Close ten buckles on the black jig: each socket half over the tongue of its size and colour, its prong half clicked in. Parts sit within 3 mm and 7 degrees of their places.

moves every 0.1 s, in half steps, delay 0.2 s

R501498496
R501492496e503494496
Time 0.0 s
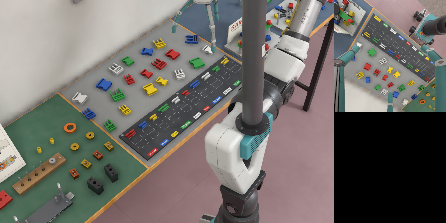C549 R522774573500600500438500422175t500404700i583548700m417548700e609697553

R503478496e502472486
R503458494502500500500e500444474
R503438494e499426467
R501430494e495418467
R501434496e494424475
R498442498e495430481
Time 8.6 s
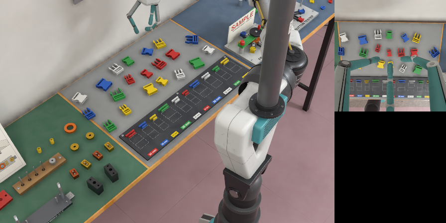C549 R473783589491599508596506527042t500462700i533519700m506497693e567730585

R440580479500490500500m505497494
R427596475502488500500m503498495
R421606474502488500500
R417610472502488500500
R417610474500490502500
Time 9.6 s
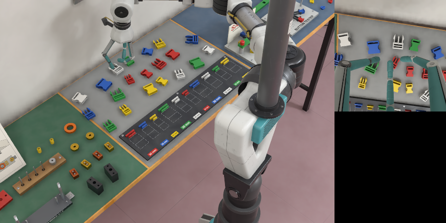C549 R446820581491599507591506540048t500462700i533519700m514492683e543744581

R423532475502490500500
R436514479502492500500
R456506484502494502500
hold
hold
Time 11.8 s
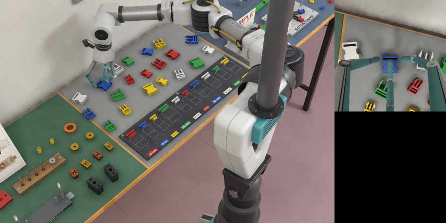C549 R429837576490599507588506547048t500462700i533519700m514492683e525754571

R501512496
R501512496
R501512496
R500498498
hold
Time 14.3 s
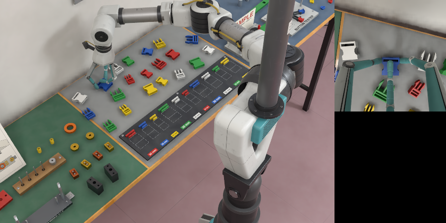C549 R429840576490599506587506548039t500470700i527517700m514492683e525755571

hold
hold
hold
R501482496
R505464497
R527446496500504500500
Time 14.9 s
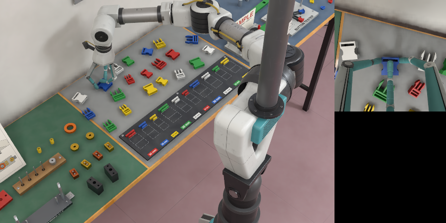C549 R429840576490599506587506548039t500469699i526516700m514492683e525755571

R553440494500506500500
R590454491500508500500
R615472488500508500500
R631488487500508500500
R637494485500508498500
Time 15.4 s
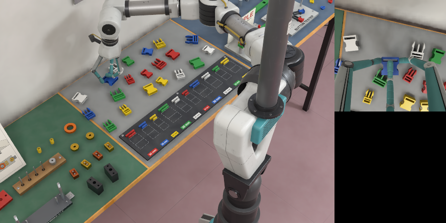C549 R437831575490599506589506545039t500469699i526516700m514492683e532751575

R640496484498508498500
R638496483498508498500
R638498483498508498500
R637498485498508498500
R637498485500508498500
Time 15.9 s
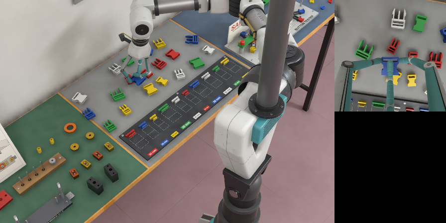C549 R465830573490599507591507540039t500469699i526516700m514492683e557750584

R637498485500508500500
R637496485500508500500
R639496486498508498500
R637496485498508498500
R634498485498508498500
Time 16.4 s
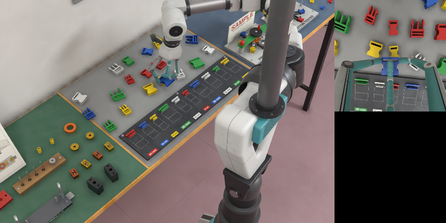C549 R493830571490599508593507535039t500469699i526516700m514492683e584748585

R621502485500508498500
R603508486500508498500
R572518490500508498500
R545524494
R521518497
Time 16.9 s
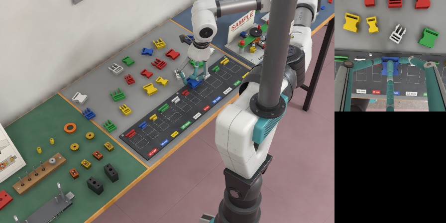C549 R518831569491599508595506530039t500469699i526516700m514492683e609745580

hold
R503502496
hold
hold
hold
R500500498
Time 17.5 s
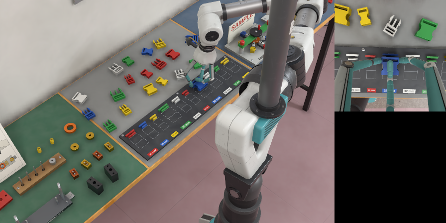C549 R522834569492599508596506528039t500469699i526516700m514492683e614745578

R500504498500502502500
R500506498
R500508498
R499510496
R499510496
R499510496
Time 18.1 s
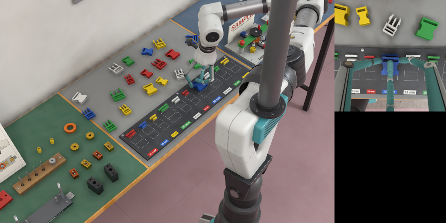C549 R522835569491599508596507527039t500469699i526516700m514492683e614745578

R500510498
R500508498
hold
hold
hold
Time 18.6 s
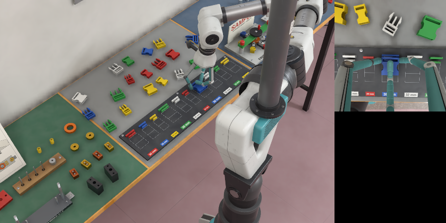C549 R522838569491599508596507527039t500469699i526515700m514492683e614746578

Rt500492500i507504500
Rt500488500i511506500
Rt500486499i514508499
Rt500497500i511507500
Rt500505500i500501500
Rt500511501i492496501
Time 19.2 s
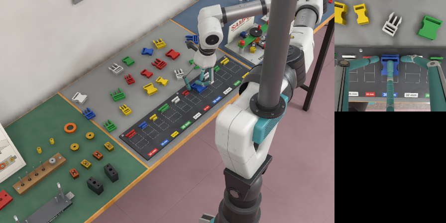C549 R522838569491599508596507527054t500457699i536521699m514492683e614746578

Rt500506500i488493501
Rt500502500
hold
hold
R501484496
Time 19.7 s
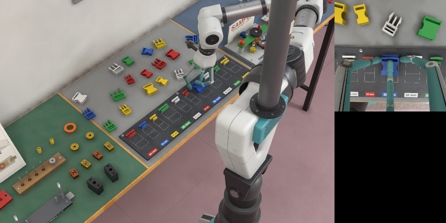C549 R522838569491599508596507527044t500465699i530517700m514492683e614746578

R500470500500504500500
R499456522500510500500
R499454548500518500500
R501466581500522500500i499500500
R501478605500524500500
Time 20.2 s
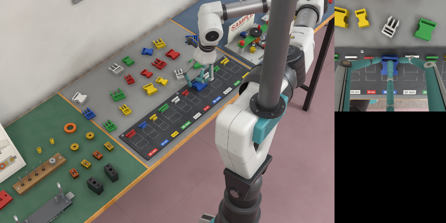C549 R522834571491599508597507525042t500465699i527516700m514492683e614745578

R502490615500526500500e496490501
R499496617500526500500
R499504605502526500500
R499512591502524498500
R501518563502522498500
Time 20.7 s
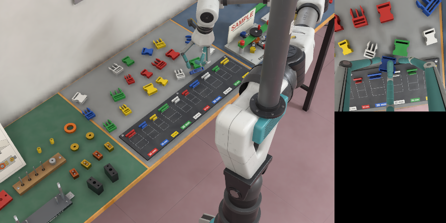C549 R522830592493599509600507507042t500465699i527516700m514492683e615743578

R500520540502516498500
R501516518502510500500
hold
hold
hold
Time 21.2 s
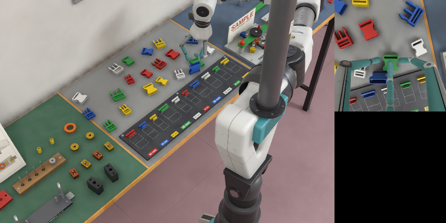C549 R522834604495599510600506495042t500465699i527516700m514492683e611744579

hold
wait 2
R498504498
R498512500
R498518500
R500520500
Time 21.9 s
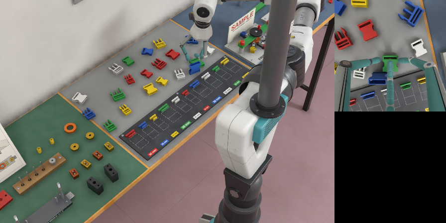C549 R522835604494599511600506495042t500465699i527516700m514492683e612744579

R500518498
R500514498
R501508496
hold
hold
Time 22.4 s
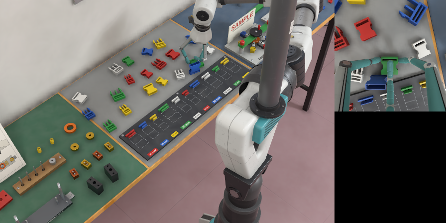C549 R522839604495599511600506495042t500465699i527516700m514492683e611746579

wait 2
Rt500506500i497498499
Ri498498499
Rt500509500i498497499
Rt500511500i497495499
Rt500512499i495492498
Rt500512498i492489497
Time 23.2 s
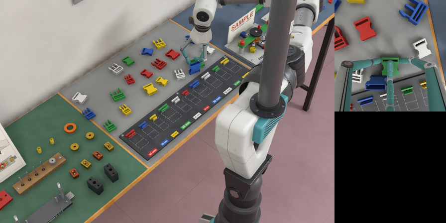C549 R522839604494599511600506495040t500469700i527517700m514492683e611746579

Ri489485496
Rt500508497i486482495
hold
hold
hold
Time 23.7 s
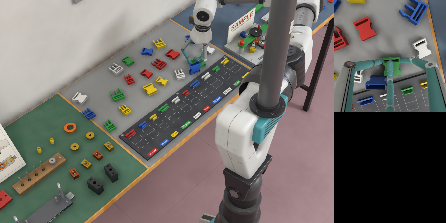C549 R522839604494599511600506495039t500472700i528518700m514492683e611746579

R498480498
R497464493500498500500
R488446474500496500500
R475444446500492500500
R460456413500490500500
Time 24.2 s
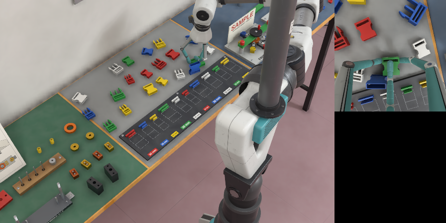C549 R522838604494599511600506495039t500470700i527516700m514492683e611745579

R449474392500488500500
R443488377500488498500
R442496372500488498500
R440496370500488500500e433510519
R440498370498488500500e424508519
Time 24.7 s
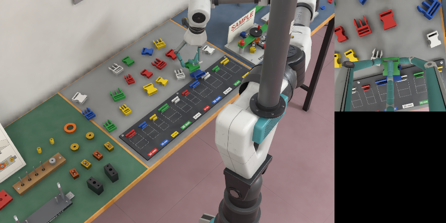C549 R514830588494599510600506501039t500470700i527516700m514492683e607745581

R438498370498488500500
R440498370498488500500
R440498372500488500500
R441498374500488500500
R448502385500488500500
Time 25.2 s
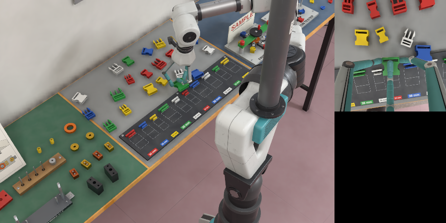C549 R502830563494599510599506510039t500470700i527516700m514492683e589748585

R454508400500488502500e409514497
R468516429500490502500
R481522453
R493518477498496500500
R497510490
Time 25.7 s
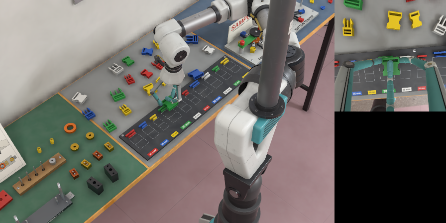C549 R492832541492599509598506518039t500470700i527516700m514492683e569751585

hold
hold
hold
R500500498
R502502498502498502500
R502506498
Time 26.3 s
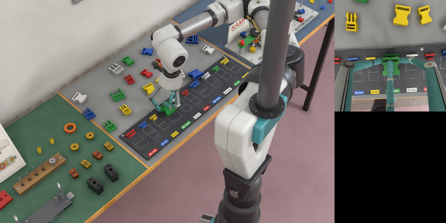C549 R491834538492599508598506520039t500470700i527516700m514492683e566752585

R502508498
R502508498
R500510498
R500510498
R500510498
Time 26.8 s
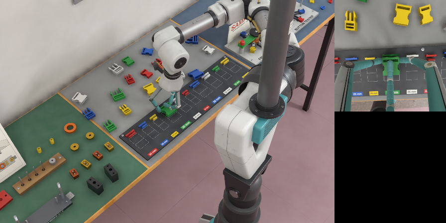C549 R491836538491599509598507521039t500470700i527516700m514492683e567753585

R500508498
hold
hold
R501500496
hold
hold
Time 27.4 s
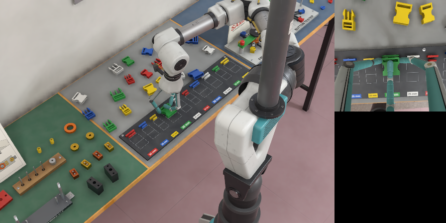C549 R491838539491599509598507521039t500470700i527516700m514492683e567754585

Rt500488500i503502500
Rt500485499i505503500
Rt500485499i507504500
Rt500497500i504503500
Rt500507501i499500500
Rt500511501i497498500
hold
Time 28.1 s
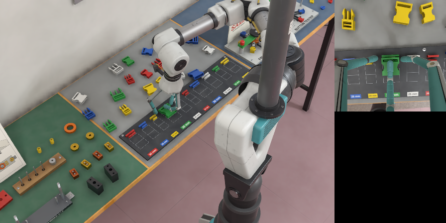C549 R491838539491599509598507521053t500456699i533520700m514492683e567754585

Ri499499500
hold
hold
R500484498
R498468502500502500500
R489456519500506498500
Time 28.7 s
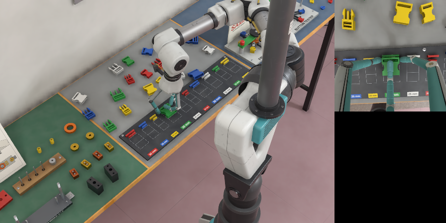C549 R491838538491599509598507521044t500467700i531518700m514492683e567754585

R476454541500510498500
R460464569500512498500
R448478592502512500500
R443490603502512500500
R443496605502512500500
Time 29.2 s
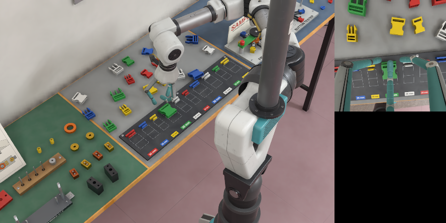C549 R487831546493599509599506516043t500467700i531518700m514492683e567751585

R448502594502512500500
R457510577502512500500e486496500
R468518554502510500500e486504498
R479520535502510500500e492504499
R490516517
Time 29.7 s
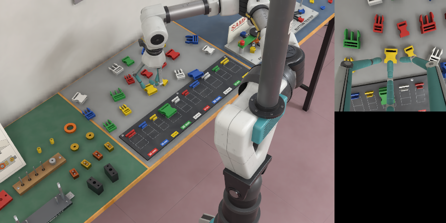C549 R476831565494599510600505507043t500467700i531518700m514492683e565751585

R497508506
hold
hold
hold
R500506498500500502500
R498514498
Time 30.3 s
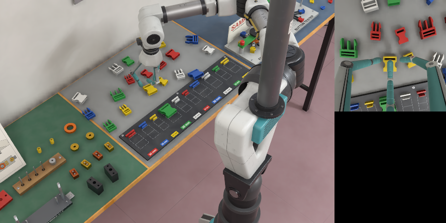C549 R474834569494599511600505504043t500467700i531518700m514492683e563751585

R499520496
R501522496
R501520496
R500516498
R500510498
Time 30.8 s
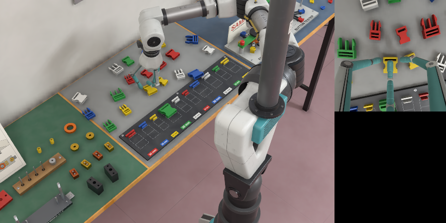C549 R474837569494599511600506504043t500467700i531518700m514492683e563752585

hold
hold
hold
Rt500508500i492495500
Rt500507500
hold
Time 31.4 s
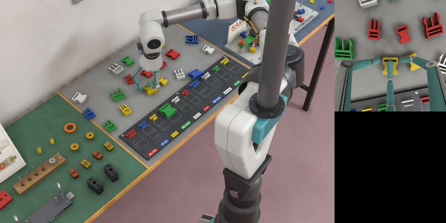C549 R474840569493599511600506504043t500467700i530518700m514492683e563753584

Ri495497499
Rt500503499i494495499
Rt500505499i493493498
Rt500506498i492491498
Rt500507498i492490497
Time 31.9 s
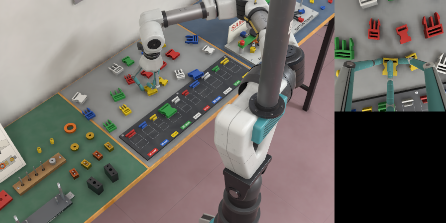C549 R474839569493599511600506504035t500472700i524515700m514492683e563753584

Rt500508498i492489497
hold
hold
R500480498
R504462499500498500500
R527446508500496500500
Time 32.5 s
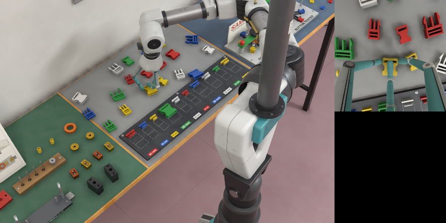C549 R474840569494599511600506504034t500472699i523515700m514492683e563753584

R556442520500492500500
R590456535500490500500
R615474543500490500500
R628490549500490500500
R634496550500488500500
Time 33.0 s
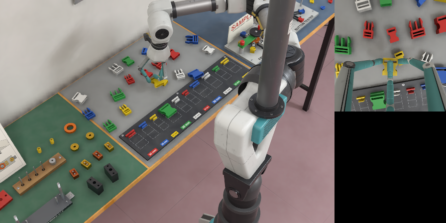C549 R483831573493599510599506508034t500472699i523515700m514492683e572750586

R634496550500488500500
R634498550498488500500
R632498549498490498500
R632498549500490498500
R632496549500490498500
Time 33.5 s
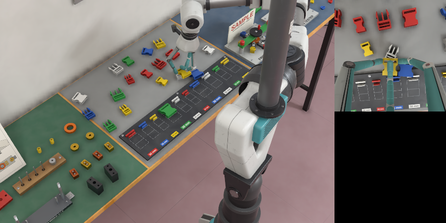C549 R510830583492599509598507516034t500472699i523515700m514492683e601746582

R634496550500488500500
R634496550500488500500
R630498549500488500500
R619502545502490498500
R602508537500490498500e568482447
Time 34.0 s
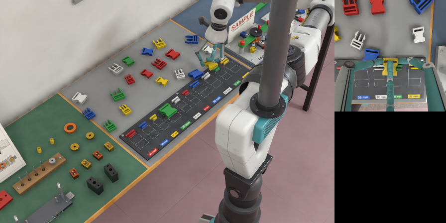C549 R537830594491599508597507524034t500472699i523515700m514492683e626741571

R575518527500492498500e546492464
R546522515500492500500
R521518507
hold
R502502498
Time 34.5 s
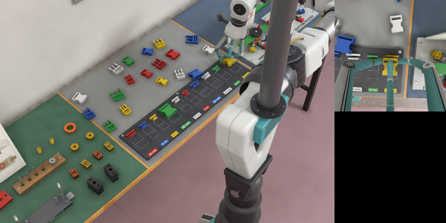C549 R554833601491599508595506530034t500472699i523515700m514492683e639738562

hold
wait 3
R498500498502500500500
R498502498
R499506496
R501508496
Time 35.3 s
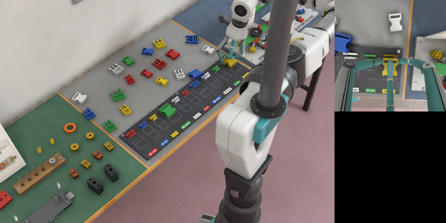C549 R554834601491599508595506530034t500472699i523515700m514492683e640738561

R501510496
R500510498
R500510498
R500508498
hold
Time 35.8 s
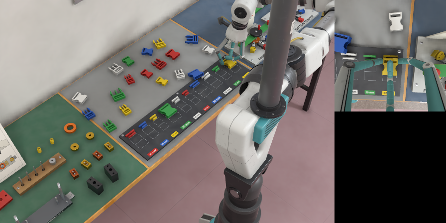C549 R554836601491599509595506530034t500472699i523514700m514492683e639738562

hold
hold
Rt500492500i507504500
Rt500488500i511506500
Rt500485500i513508500
Rt500497500i504502500
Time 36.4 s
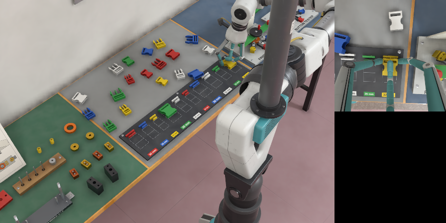C549 R554838601491599509595506530036t500471699i524515700m514492683e639738562

Rt500505500i497498500
Rt500508500i494496500
hold
hold
hold
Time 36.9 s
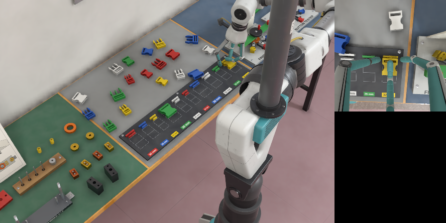C549 R554838601491599509595506530045t500465699i531518700m514492683e639738562

R499482496
R494466497
R473454504
R445452514
R412466524
R389480530500498498500
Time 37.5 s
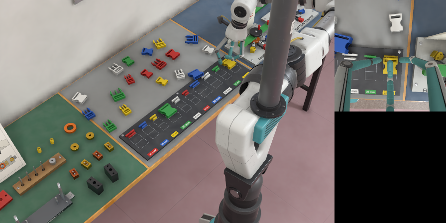C549 R553834602491599509595506530043t500466699i529517700m514492683e639738562

R376492535
R372494536500498500500
R372496536500498500500
R370496536e381522554
R372498534502498500500e378518547
